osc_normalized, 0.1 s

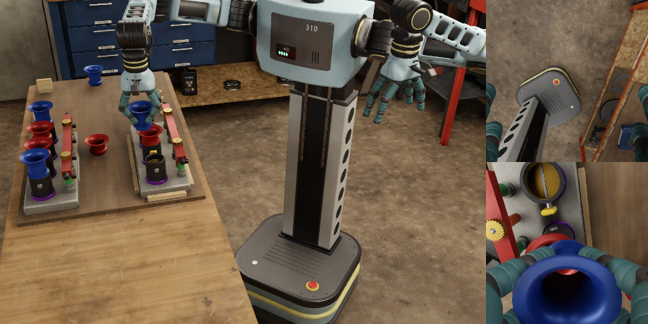R 554 -242 1040, -1 0 -100, 59 -81 0, 18, tips 19 -17 129, 19 17 129, -19 17 129, -19 -16 129. L 355 353 1132, 0 0 -100, 87 -50 0, 112, tips 19 66 131, 19 -66 131, -19 -66 131, -19 66 131. Base. Camera 1500 612 1702, -73 -42 -54, -50 86 1

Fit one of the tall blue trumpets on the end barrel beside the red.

[0.053, 0.091, -0.036, -0.008, -0.005, 0.039, 0.95, 0.000, 0.000, 0.000, 0.000, 0.000, 0.000, 0.000, 0.000, 0.000, 0.000, 0.000, 0.000, 0.000, 0.003, -0.001, 0.000, 0.000, 0.000, -1.00, 0.000, 0.000, 0.000, 0.000, 0.000, 0.000, 0.000, 0.000, 0.000, 0.000, 0.000, 0.000, 0.000, 0.000, 0.000]
